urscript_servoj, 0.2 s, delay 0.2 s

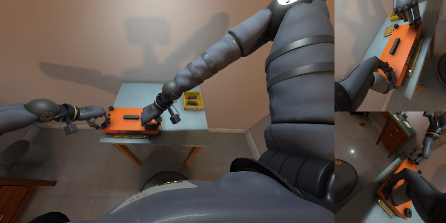R joints 116 23 -134 121 103 -18 -9, 377 -14 87, 0 -7 -100, 1 100 -7, 17, tips 14 29 124, 24 59 125, 7 62 125, -10 43 56, -22 42 51. L joints 116 64 -137 122 87 -32 2, 443 220 86, -5 6 -100, -61 79 8, 18, tips 16 -30 125, 24 -62 126, 6 -62 125, -10 -43 56, -22 -42 51. Torso joints 703. Base. Head -14 55. Camera 120 -17 563, 56 -14 -82, -24 -97 0
servoj([2.0242, 0.4024, -2.3441, 2.1089, 1.7969, -0.3063, -0.1613]) # right
rq_move(210) # right
set_thumb([0.014, 0.029, 0.124]) # right
set_index([0.024, 0.059, 0.125]) # right
set_middle([0.007, 0.062, 0.125]) # right
set_ring([-0.010, 0.043, 0.056]) # right
set_little([-0.022, 0.042, 0.051]) # right
servoj([2.0320, 1.1093, -2.3846, 2.1225, 1.5178, -0.5620, 0.0409]) # left
rq_move(208) # left
set_thumb([0.016, -0.030, 0.125]) # left
set_index([0.024, -0.062, 0.126]) # left
set_middle([0.006, -0.062, 0.125]) # left
set_ring([-0.010, -0.043, 0.056]) # left
set_little([-0.022, -0.042, 0.051]) # left
set_torso([0.703])
set_base([0.000, 0.000, 0.0000])
set_head([-0.2429, 0.9589])

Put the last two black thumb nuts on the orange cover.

servoj([2.0968, 0.3406, -2.4255, 2.1642, 1.3185, -0.2355, 0.5193]) # right
rq_move(249) # right
set_thumb([0.018, 0.045, 0.119]) # right
set_index([0.022, 0.050, 0.122]) # right
set_middle([0.006, 0.053, 0.122]) # right
set_ring([-0.010, 0.043, 0.055]) # right
servoj([1.9146, 1.1274, -2.2393, 2.0570, 1.7380, -0.6408, -0.3470]) # left
rq_move(250) # left
set_thumb([0.016, -0.043, 0.121]) # left
set_index([0.022, -0.052, 0.123]) # left
set_middle([0.006, -0.058, 0.124]) # left
set_ring([-0.010, -0.044, 0.056]) # left
set_base([0.000, 0.000, -0.0002])
